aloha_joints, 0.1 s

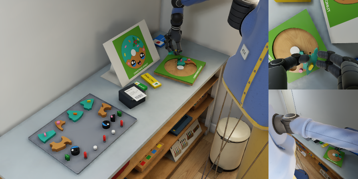R joints 94 125 -115 113 -69 -12 150, 174 -811 101, 1 -2 -100, 29 -96 3, 20, tips 0 -23 159, 15 20 160, -15 19 160. Torso joints 859. Camera 852 949 1276, -18 -76 -63, -98 22 1
[1.639, 2.180, -2.009, 1.977, -1.211, -0.210, 2.616, 0.13, 0.000, -0.023, 0.159, 0.015, 0.020, 0.160, -0.015, 0.019, 0.160, 0.859]

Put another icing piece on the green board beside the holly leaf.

[1.640, 2.194, -2.054, 1.923, -1.159, -0.213, 2.556, 0.03, 0.000, -0.013, 0.153, 0.015, 0.013, 0.157, -0.015, 0.012, 0.157, 0.859]
